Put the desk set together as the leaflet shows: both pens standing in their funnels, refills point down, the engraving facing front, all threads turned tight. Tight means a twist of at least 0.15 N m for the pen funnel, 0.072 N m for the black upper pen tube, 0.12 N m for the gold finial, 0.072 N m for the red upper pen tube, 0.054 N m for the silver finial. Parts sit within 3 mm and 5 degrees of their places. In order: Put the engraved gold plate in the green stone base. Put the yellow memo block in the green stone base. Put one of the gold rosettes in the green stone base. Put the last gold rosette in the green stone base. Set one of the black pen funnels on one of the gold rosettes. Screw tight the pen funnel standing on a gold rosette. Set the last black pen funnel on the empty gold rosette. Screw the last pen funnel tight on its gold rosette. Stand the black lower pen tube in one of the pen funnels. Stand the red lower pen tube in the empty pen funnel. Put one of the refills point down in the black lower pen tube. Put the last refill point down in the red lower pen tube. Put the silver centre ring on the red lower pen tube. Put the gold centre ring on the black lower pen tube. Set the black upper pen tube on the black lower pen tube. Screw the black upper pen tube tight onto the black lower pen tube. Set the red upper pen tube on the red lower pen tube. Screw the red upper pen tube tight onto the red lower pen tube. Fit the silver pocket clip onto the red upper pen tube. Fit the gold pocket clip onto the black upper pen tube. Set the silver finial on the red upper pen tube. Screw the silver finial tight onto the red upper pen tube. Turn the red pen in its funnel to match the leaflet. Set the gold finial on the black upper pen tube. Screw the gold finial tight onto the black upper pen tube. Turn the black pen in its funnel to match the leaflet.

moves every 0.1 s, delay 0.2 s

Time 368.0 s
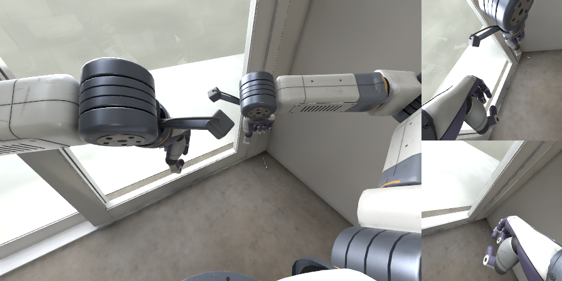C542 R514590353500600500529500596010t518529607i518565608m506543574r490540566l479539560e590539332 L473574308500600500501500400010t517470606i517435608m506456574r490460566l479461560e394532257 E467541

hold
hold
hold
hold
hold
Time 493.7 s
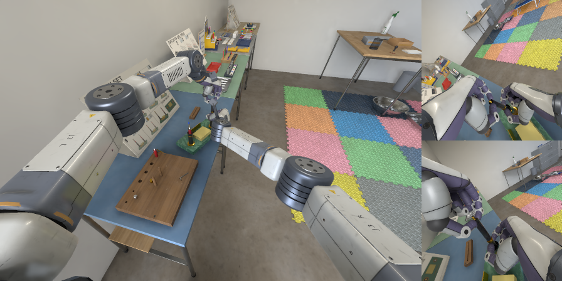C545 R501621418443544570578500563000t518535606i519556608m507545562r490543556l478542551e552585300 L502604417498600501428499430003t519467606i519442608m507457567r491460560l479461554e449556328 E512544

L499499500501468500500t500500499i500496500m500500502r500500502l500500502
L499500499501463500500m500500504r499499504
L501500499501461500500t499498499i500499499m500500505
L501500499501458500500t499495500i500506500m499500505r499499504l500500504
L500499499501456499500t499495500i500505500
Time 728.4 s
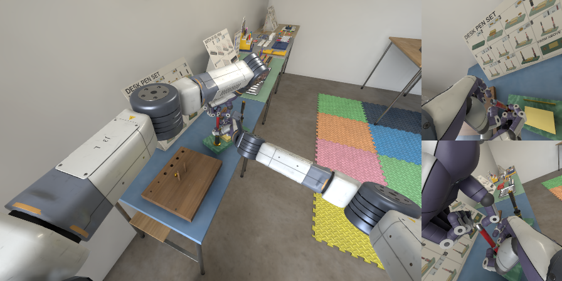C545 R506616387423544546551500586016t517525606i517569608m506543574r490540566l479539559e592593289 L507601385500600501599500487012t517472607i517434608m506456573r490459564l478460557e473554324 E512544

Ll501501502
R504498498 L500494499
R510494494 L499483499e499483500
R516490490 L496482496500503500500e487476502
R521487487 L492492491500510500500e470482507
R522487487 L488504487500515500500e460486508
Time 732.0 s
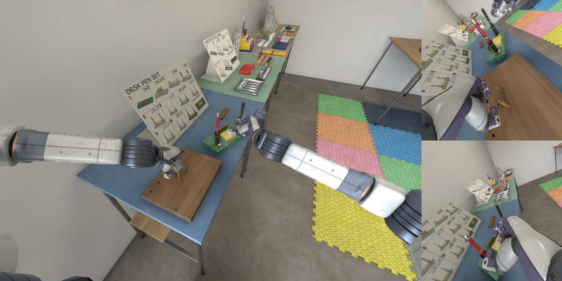C545 R521608378423544546551500586016t517525606i517569608m506543574r490540566l479539559e607589281 L467630342499600500464500407012t517472607i517434608m506457574r490460566l479461559e382554298 E512544

hold
L501504500
L501509500500500499500
L501511500499499499500e503501503
L500511499
L501511500
L501511500
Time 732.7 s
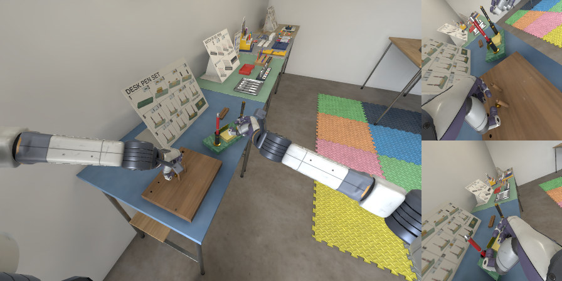C545 R521607378423544546551500586016t517525606i517569608m506543574r490540566l479539559e607589281 L467634342500600500465500406012t517472607i517434608m506457574r490460566l479461559e383555299 E512544

L500510500
L499508500
hold
L500501500
hold
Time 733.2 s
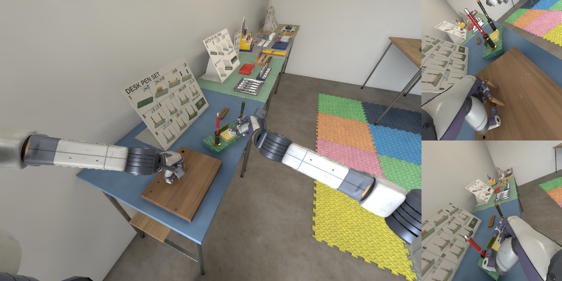C545 R521607378423544546551500586016t517525606i517569608m506543574r490540566l479539559e607588281 L467638342500600500465500406012t517472607i517434608m506457574r490460566l479461559e384557300 E512544

Lt500495500i500505500
hold
Li501505500
Li501505500
Li501505500
Lt500503500i500505500
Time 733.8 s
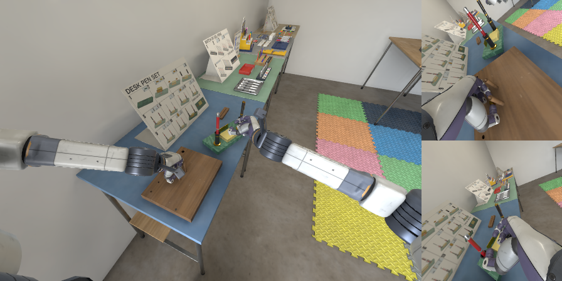C545 R521607378423544546551500586016t517525606i517569608m506543574r490540566l479539559e607588281 L467639342500600500465500406005t517467607i518439608m506457574r490460566l479461559e384557300 E512544

Lt500502500i500501500
Lt500499499i500501499
Lt501495498i501503498m500500497r500500497l500500498
Lt501493497i501505497l501500497
Li501505498m500500497r500500497
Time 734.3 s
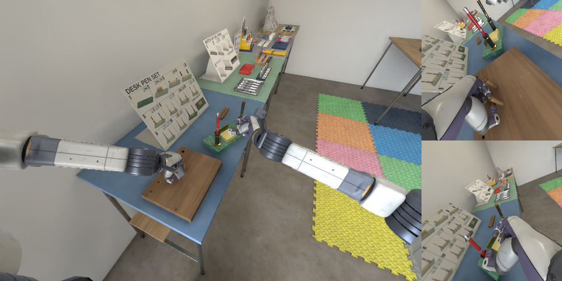C545 R521607378423544546551500586016t517525606i517569608m506543574r490540566l479539559e607588281 L467639342500600500465500406004t517468606i519443608m506457574r490460566l479461559e384557300 E512544

Lm500500497r500500497l501499497
Li501505498m500500497r500500497
Li501506497m500500497l500500498
Lm500500497r500500497l500500498
L500494500
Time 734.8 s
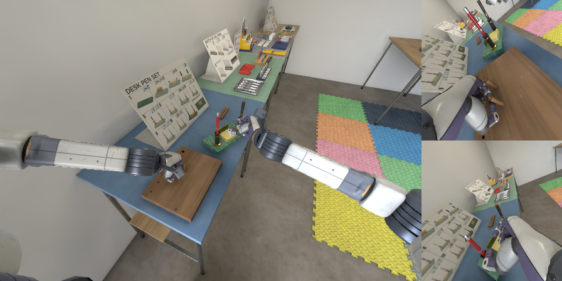C545 R521607378423544546551500586016t517525606i517569608m506543574r490540566l479539559e607588281 L467639342500600500465500406001t518466606i519443608m506456569r490460561l479460555e384557300 E512544

L500483500t500496498m500500497r500499497l500499498
L501471502
L503462504500499500500m500500497l500499498e498481497
L508462515500496500500
L515468530500491500500m500499498r500499499l500499499
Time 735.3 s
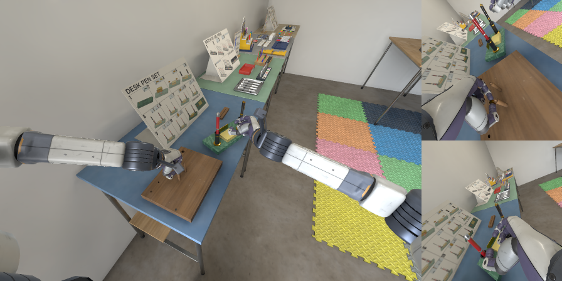C545 R521607378423544546551500586016t517525606i517569608m506543574r490540566l479539559e607588281 L467632342500600500465500406001t518466606i519443608m507456565r490459558l479460552e383555299 E512544

L520474541500489500500
L521475544500488500500
L521475543500488501500r499499499e533485525
L521474542500487501500e537483524
L521474543501487500500e537485521
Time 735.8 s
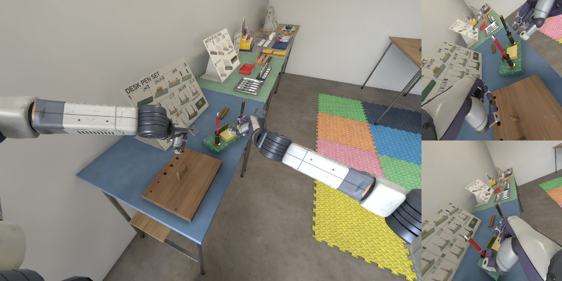C545 R521607378423544546551500586016t517525606i517569608m506543574r490540566l479539559e607588281 L476613361500600500483500401002t518466606i519443608m506455563r490458556l478459551e397544310 E512544

L521475544501488500500e538488519
L520475543501488500500e539490517
L520475543501488500500e542492516
L520475541501488500500e544493514
L519477539500489501500e546494512
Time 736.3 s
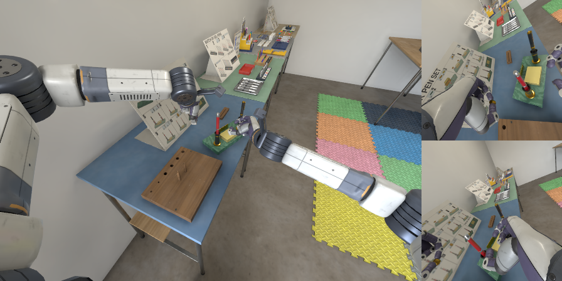C545 R521607378423544546551500586016t517525606i517569608m506543574r490540566l479539559e607589281 L487600384500600500506500400002t518466606i519443608m506455563r490457556l478458551e418538321 E512544

L516480534501491501500
L512485526501492500500
L507490517
L503496507501498500500
hold
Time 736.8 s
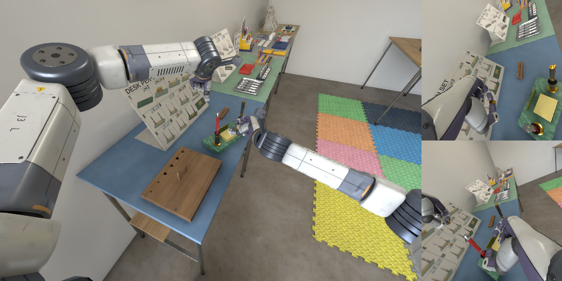C545 R521607378423544546551500586016t517525606i517569608m506543574r490540566l479539559e607588281 L495590401500600500523500403002t518466606i519443608m506455563r490457556l478458551e435536325 E512544

hold
hold
B500500495
B500500480
B500500463
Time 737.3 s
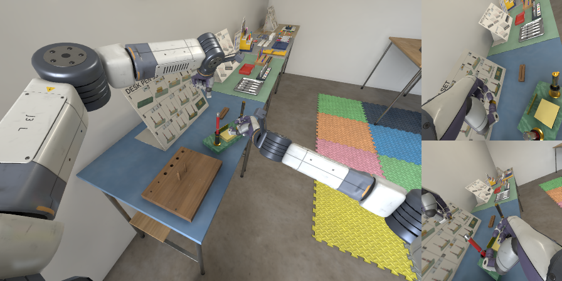C545 R521607378423544546551500586016t517525606i517569608m506543574r490540566l479539559e608588281 L496589403500600500525500403002t518466606i519443608m506455563r490457556l478458551e438537326 E512544

B500500451
B500500450
B500500460
B500500478
L497500501
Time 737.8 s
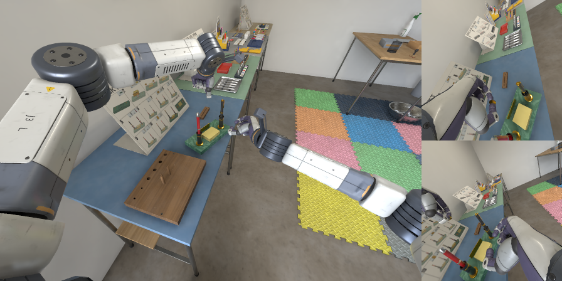C545 R521607378423544546551500586016t517525606i517569608m506543574r490540566l479539559e607588281 L496589403499600500524500403002t518466606i519443608m506455563r490457556l478458551e437537325 E512544

hold
hold
hold
hold
hold
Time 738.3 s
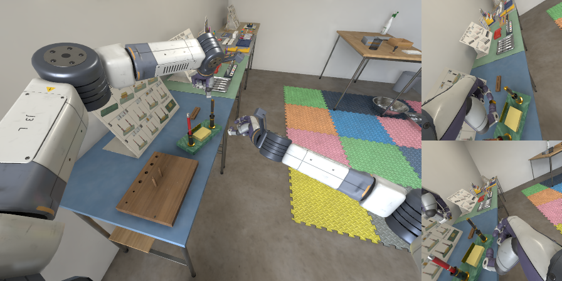C545 R521607378423544546551500586016t517525606i517569608m506543574r490540566l479539559e608588281 L496589403500600500524501403002t518466606i519443608m506455563r490457556l478458551e438537325 E512544

hold
R495501510500503500500 L501496504
R490503520500506500500 L503493508
R485504529500509500500 L505504516
R483505536500512500500e459506522 L507518523
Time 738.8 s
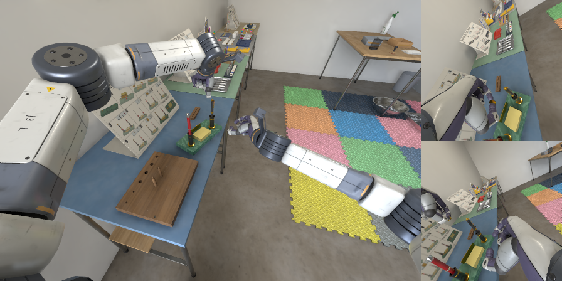C545 R519607382424544548553500585016t517525606i517569608m506543574r490540566l479539559e603590284 L496588405500600501525501403002t518466606i519443608m506455563r490457556l478458551e439536326 E512544

R480506541500514500500e451504524 L508523524500500499500
R480506542500514500500e447501523 L507519521
R482504537500512500500 L505514515
R485502531500511499500 L504509510
R489502522500508499500 L502504505
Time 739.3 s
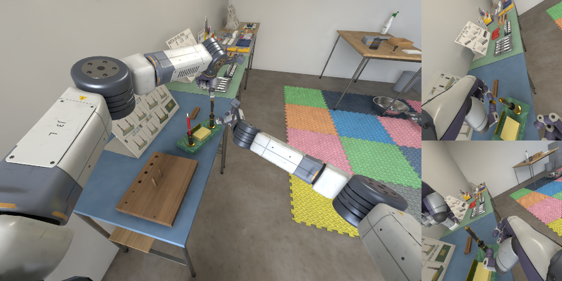C545 R510610402436544563570501571016t517525606i517569608m506543574r490540566l479539559e578591295 L500596415500600500524500403002t518466606i519443608m506455563r490457556l478458551e452545327 E512544

R492502515501506500500 L501502502500500500500
R497501508
hold
hold
hold
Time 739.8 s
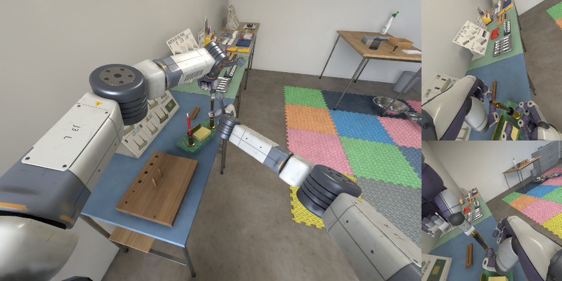C545 R506611411443544569577500564016t517525606i517569608m506543574r490540566l479539559e566590298 L500598417501600500524500403002t518466606i519443608m506455563r490457556l478458551e455546327 E512544

hold
Lt501496499i501506496
hold
hold
R496503505e494492504
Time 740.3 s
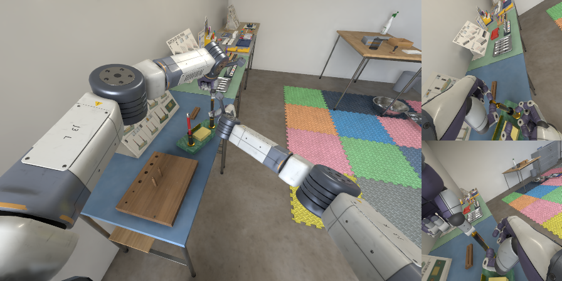C545 R506611411443544570577500563016t517525606i517569608m506543574r490540566l479539559e566590298 L500598417501600500524500403002t518466606i519443608m506455563r490457556l478458551e455546327 E512544

R493506509e487487507
R490507512e481486507
R491508512499500500500e478487506
R492505511
R494504508
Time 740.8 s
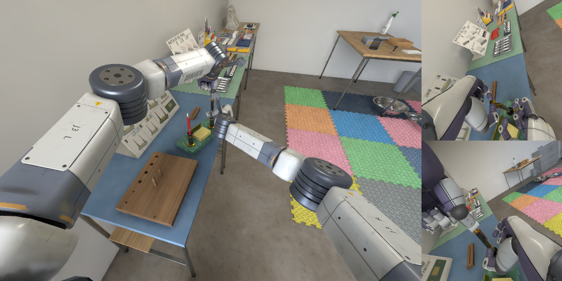C545 R502614416443544569577500563016t517525606i517569608m506543574r490540566l479539559e559585301 L500598417500600500524500403002t518466607i519444607m506455563r490457556l478458551e455546327 E512544

hold
R499501501
hold
Rt501505500i501495500
hold
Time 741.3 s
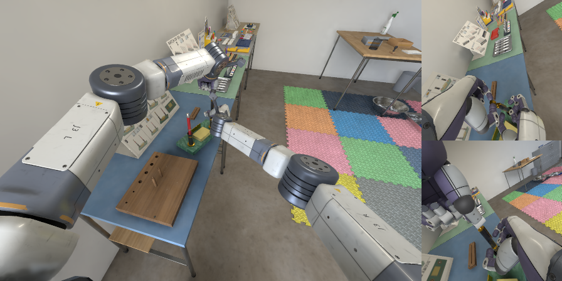C545 R501616418443544569577500563016t517525606i517569608m506543574r490540566l479539559e553584301 L500598417500600500524500403002t518466607i519444607m506455563r490457556l478458551e455546327 E512544

Ri501495500
Ri500495500
Rt500501500i500495500
Rt500501500i501495500
Rt500503500i501495500
